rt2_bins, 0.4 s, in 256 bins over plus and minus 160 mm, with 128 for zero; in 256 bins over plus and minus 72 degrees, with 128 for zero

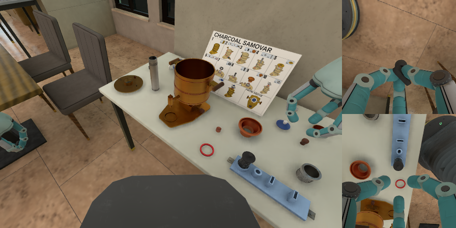R 311 -310 308, 0 0 -100, -38 92 1, 31, tips 0 -23 147, 20 11 147, -21 12 147. L 381 506 118, 0 1 -100, -12 99 1, 2, tips 0 13 146, 3 -5 144, -7 -4 146. Base. Camera 102 -3 570, 67 -1 -74, -2 -100 0

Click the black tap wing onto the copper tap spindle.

0 128 128 128 128 128 128 199 128 128 128 128 128 128 128 128 128 128 128 128 128 128 128 193 128 128 128 128 128 128 128 128 128 128 118 131
